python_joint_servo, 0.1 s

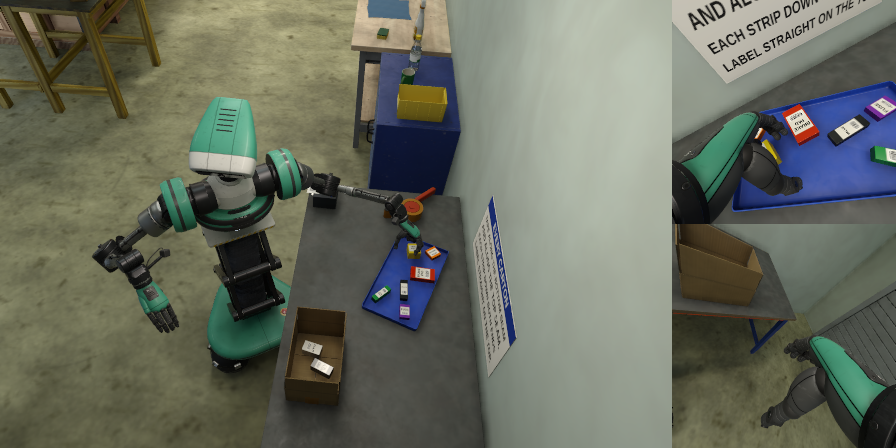R joints 0 59 36 132 75 -95 9, 379 -350 1079, 0 0 -100, 97 26 0, 96, tips 15 -10 123, 21 104 124, 4 104 126, -12 105 122, -28 103 103. L joints -16 40 47 100 46 -73 31, 361 613 886, 19 -27 -94, -61 -79 10, 69, tips 15 -5 125, 24 -89 126, 6 -89 126, -10 -40 66, -21 -39 59. Torso joints 277. Base. Camera 1302 -220 2457, -58 30 -76, 43 90 3
right.servo_j([0.003, 1.033, 0.623, 2.297, 1.314, -1.657, 0.163])
right.gripper.move(0.096)
right.move_thumb(0.015, -0.010, 0.123)
right.move_index(0.021, 0.104, 0.124)
right.move_middle(0.004, 0.104, 0.126)
right.move_ring(-0.012, 0.105, 0.122)
right.move_little(-0.028, 0.103, 0.103)
left.servo_j([-0.287, 0.695, 0.827, 1.749, 0.803, -1.271, 0.548])
left.gripper.move(0.069)
left.move_thumb(0.015, -0.005, 0.125)
left.move_index(0.024, -0.089, 0.126)
left.move_middle(0.006, -0.089, 0.126)
left.move_ring(-0.010, -0.040, 0.066)
left.move_little(-0.021, -0.039, 0.059)
torso.move(0.277)
base.move(0.000, 0.000, 0.000)

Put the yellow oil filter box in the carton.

right.move_index(0.021, 0.104, 0.125)
left.servo_j([-0.278, 0.680, 0.881, 1.635, 0.763, -1.239, 0.579])
left.gripper.move(0.070)
left.move_thumb(0.015, -0.004, 0.125)
left.move_little(-0.021, -0.039, 0.060)
